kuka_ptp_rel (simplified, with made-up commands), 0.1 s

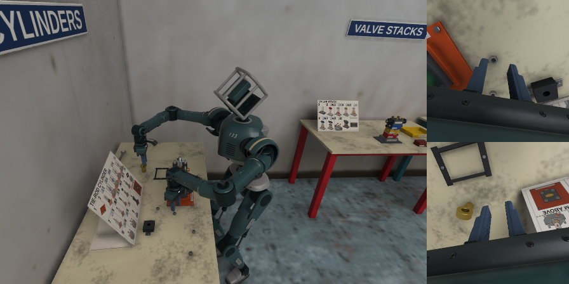R joints 89 48 -90 85 -87 91 -122, 511 -277 146, -7 3 -100, 37 93 0, 25. L joints 84 27 -98 97 84 -81 13, 447 78 69, -1 0 -100, 84 54 -1, 33. Torso joints 387. Base. Camera 746 963 967, -43 -76 -48, -88 47 5

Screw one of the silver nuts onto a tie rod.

R: PTP_REL {A1 -1.16, A2 0.41, A3 -0.58, A4 0.48, A5 -1.73, A6 -1.93, A7 0.60}
L: PTP_REL {A1 -1.04, A2 -0.82, A3 -0.27, A4 -1.20, A5 -0.62, A6 0.61, A7 1.36}
